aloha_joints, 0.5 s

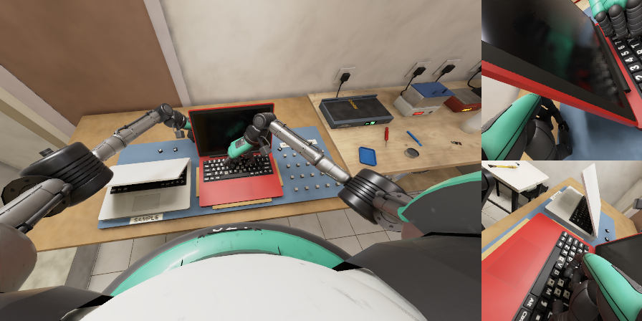R joints 30 21 -44 82 63 -78 -54, 404 -47 889, -11 -12 -99, 0 99 -12, 27, tips 16 17 107, 16 76 108, 6 44 74, -10 41 66, -21 39 60. L joints 55 19 -68 39 96 -48 -64, 579 116 869, 0 0 -100, -44 90 0, 4, tips 18 -32 107, 18 -60 108, 7 -43 66, -10 -40 59, -21 -39 54. Torso joints 420. Base. Head -7 58. Camera 72 -8 1465, 53 -6 -85, -11 -99 0
[0.957, 0.331, -1.182, 0.689, 1.677, -0.831, -1.109, 0.04, 0.018, -0.032, 0.107, 0.018, -0.060, 0.108, 0.007, -0.043, 0.066, -0.010, -0.040, 0.059, -0.021, -0.039, 0.054, 0.517, 0.373, -0.771, 1.432, 1.093, -1.362, -0.943, 0.29, 0.016, 0.017, 0.107, 0.016, 0.076, 0.108, 0.006, 0.044, 0.074, -0.010, 0.041, 0.066, -0.021, 0.039, 0.060, 0.420, 0.000, 0.000, 0.000, -0.114, 1.004]

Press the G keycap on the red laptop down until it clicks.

[0.907, 0.644, -1.192, 1.091, 1.694, -0.887, -1.048, 0.00, 0.017, -0.034, 0.105, 0.019, -0.054, 0.106, 0.007, -0.044, 0.065, -0.011, -0.041, 0.057, -0.021, -0.040, 0.053, 0.512, 0.346, -0.782, 1.344, 1.088, -1.315, -1.001, 0.29, 0.016, 0.017, 0.107, 0.016, 0.077, 0.107, 0.006, 0.044, 0.074, -0.010, 0.041, 0.066, -0.021, 0.039, 0.060, 0.419, 0.000, 0.000, 0.000, -0.113, 1.003]
